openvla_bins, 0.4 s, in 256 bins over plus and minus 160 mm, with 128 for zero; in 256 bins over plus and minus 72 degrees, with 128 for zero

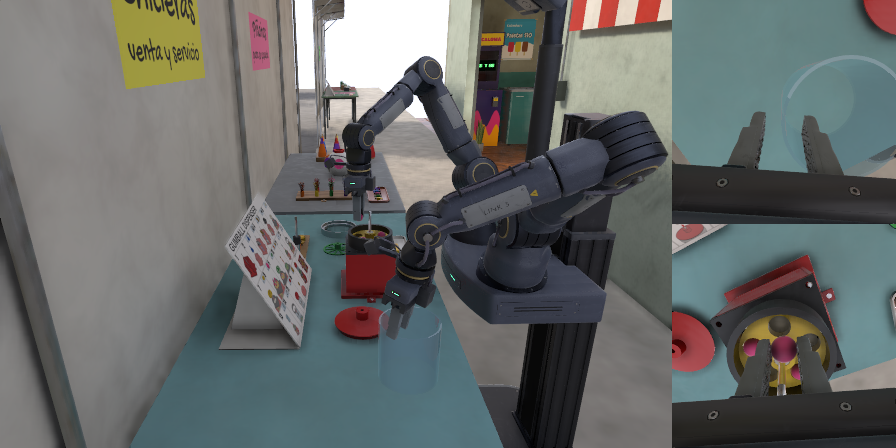R 65 -27 1309, 2 94 34, 33 -33 88, 23. L 119 197 878, -15 88 45, 58 -30 76, 33. Base. Camera 641, -2 -94 -34

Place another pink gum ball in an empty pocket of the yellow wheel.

127 160 137 128 128 128 44 128 128 128 128 128 128 76 128 128 128
